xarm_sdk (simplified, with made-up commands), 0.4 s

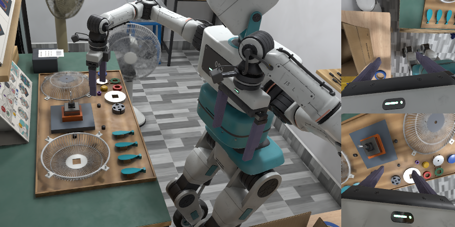R 441 -370 116, 1 0 -100, -59 -80 0, 102. L 281 279 307, 0 0 -100, 0 -100 0, 128. Base. Camera 788 803 865, -42 -70 -58, -89 45 10
right.set_servo_cartesian([441.0, -369.6, 115.7, -179.8, -0.7, -36.4])
right.set_gripper_position(675)
left.set_servo_cartesian([281.2, 278.7, 306.9, 179.9, 0.0, 0.0])
left.set_gripper_position(850)
base.move(0.0, 0.0, 0.0)

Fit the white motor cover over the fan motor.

right.set_servo_cartesian([369.1, -400.7, 67.2, -179.9, -0.3, -49.0])
left.set_servo_cartesian([281.2, 278.5, 307.0, 180.0, 0.0, 0.0])
base.move(-0.1, 0.0, 0.0)
